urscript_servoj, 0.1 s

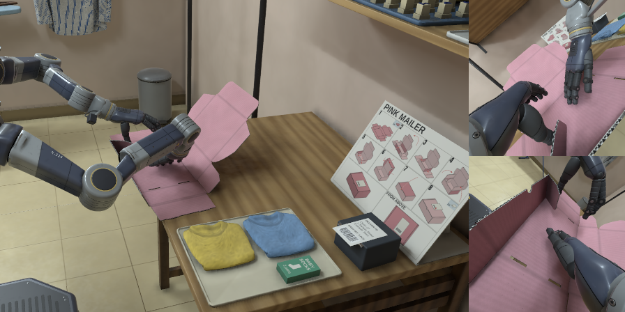R joints 20 66 -63 56 82 -84 -66, 567 -83 783, 2 -12 -99, -6 99 -12, 29, tips 56 104 74, 26 143 97, 5 153 102, -18 145 98, -39 121 88. L joints 47 73 -101 114 12 -57 74, 527 79 850, 39 -12 -91, -88 25 -41, 87, tips 14 4 124, 21 -98 126, 4 -98 125, -13 -98 122, -27 -96 107. Torso joints 465. Base. Camera 222 -1327 1596, 36 80 -49, 92 -38 5
servoj([0.3576, 1.1567, -1.0976, 0.9759, 1.4354, -1.4619, -1.1533]) # right
rq_move(177) # right
set_thumb([0.056, 0.104, 0.074]) # right
set_index([0.026, 0.143, 0.097]) # right
set_middle([0.005, 0.153, 0.102]) # right
set_ring([-0.018, 0.145, 0.098]) # right
set_little([-0.039, 0.121, 0.088]) # right
servoj([0.8154, 1.2706, -1.7697, 1.9967, 0.2132, -1.0010, 1.2901]) # left
rq_move(24) # left
set_thumb([0.014, 0.004, 0.124]) # left
set_index([0.021, -0.098, 0.126]) # left
set_middle([0.004, -0.098, 0.125]) # left
set_ring([-0.013, -0.098, 0.122]) # left
set_little([-0.027, -0.096, 0.107]) # left
set_torso([0.465])
set_base([0.000, 0.000, 0.0000])

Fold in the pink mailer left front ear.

servoj([0.3413, 1.1687, -1.1228, 0.9643, 1.4059, -1.4730, -1.1294]) # right
rq_move(217) # right
set_index([0.027, 0.144, 0.096]) # right
set_middle([0.004, 0.137, 0.116]) # right
set_ring([-0.018, 0.144, 0.097]) # right
set_little([-0.040, 0.123, 0.085]) # right
servoj([0.7099, 1.2753, -1.7590, 1.9901, 0.2897, -1.1095, 1.2970]) # left
set_thumb([0.016, 0.004, 0.124]) # left
set_little([-0.027, -0.099, 0.106]) # left
set_torso([0.463])
set_base([0.000, 0.000, -0.0002])
